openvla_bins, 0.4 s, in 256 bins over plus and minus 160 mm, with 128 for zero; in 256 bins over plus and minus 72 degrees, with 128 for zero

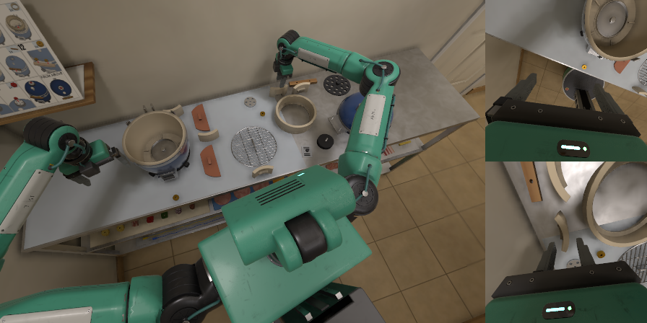R 181 -386 1088, 0 41 91, 22 89 -40, 40. L -402 33 672, 1 42 91, 87 -45 19, 110. Base. Camera 940, -1 -41 -91

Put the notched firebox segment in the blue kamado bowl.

131 127 130 128 128 129 92 128 128 128 128 128 128 255 128 128 128
